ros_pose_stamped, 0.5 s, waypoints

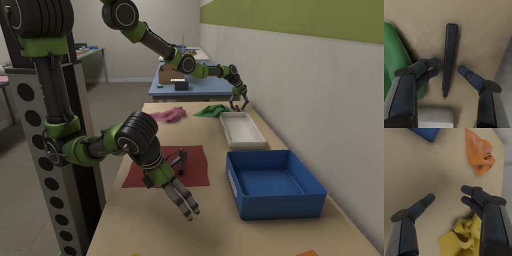R 467 -330 90, 62 -17 -76, 46 -71 53, 49, tips 0 -34 145, 12 33 147, -12 33 147. L 589 698 17, 0 0 -100, 99 16 0, 36, tips 0 27 145, 12 -26 146, -12 -25 146. Base. Camera 567 -796 524, -17 90 -40, 98 18 0
right_pose: {position: {x: 0.4672, y: -0.3301, z: 0.0896}, orientation: {x: 0.882, y: 0.323, z: 0.280, w: 0.198}}
right_gripper: {position: 0.0494}
right_thumb: {thumb_x: 0.0000, thumb_y: -0.0338, thumb_z: 0.1455}
right_index: {index_x: 0.0115, index_y: 0.0326, index_z: 0.1466}
right_middle: {middle_x: -0.0115, middle_y: 0.0326, middle_z: 0.1466}
left_pose: {position: {x: 0.5891, y: 0.6980, z: 0.0167}, orientation: {x: -0.649, y: -0.761, z: 0.003, w: 0.000}}
left_gripper: {position: 0.0358}
left_thumb: {thumb_x: 0.0000, thumb_y: 0.0274, thumb_z: 0.1451}
left_index: {index_x: 0.0115, index_y: -0.0257, index_z: 0.1465}
left_middle: {middle_x: -0.0115, middle_y: -0.0254, middle_z: 0.1460}
base: {forward: 0.0000, left: 0.0000, turn_left: 0.000}

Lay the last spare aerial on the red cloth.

right_pose: {position: {x: 0.4674, y: -0.3301, z: 0.0897}, orientation: {x: 0.882, y: 0.323, z: 0.280, w: 0.198}}
right_gripper: {position: 0.0497}
right_index: {index_x: 0.0115, index_y: 0.0321, index_z: 0.1465}
right_middle: {middle_x: -0.0115, middle_y: 0.0321, middle_z: 0.1465}
left_pose: {position: {x: 0.5889, y: 0.6979, z: 0.0164}, orientation: {x: -0.649, y: -0.761, z: 0.003, w: 0.000}}
left_gripper: {position: 0.0224}
left_thumb: {thumb_x: 0.0000, thumb_y: 0.0204, thumb_z: 0.1451}
left_index: {index_x: 0.0115, index_y: -0.0172, index_z: 0.1465}
left_middle: {middle_x: -0.0115, middle_y: -0.0190, middle_z: 0.1460}
